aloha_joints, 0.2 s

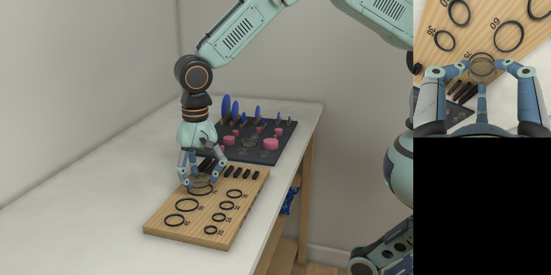R joints -33 44 80 -7 49 27, 477 319 56, 0 -1 -100, 98 18 0, 52, tips 0 -34 146, 30 17 147, -30 17 147. Torso joints 256. Base. Camera 122 1093 504, 36 -85 -38, -93 -38 -4
[-0.570, 0.760, 1.398, -0.118, 0.862, 0.466, 0.37, 0.000, -0.034, 0.146, 0.030, 0.017, 0.147, -0.030, 0.017, 0.147, 0.256, 0.000, 0.000, 0.000]

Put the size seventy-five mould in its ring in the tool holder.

[-0.569, 0.756, 1.405, -0.116, 0.854, 0.463, 0.26, 0.000, -0.031, 0.147, 0.026, 0.014, 0.146, -0.026, 0.015, 0.146, 0.256, 0.000, 0.000, 0.000]
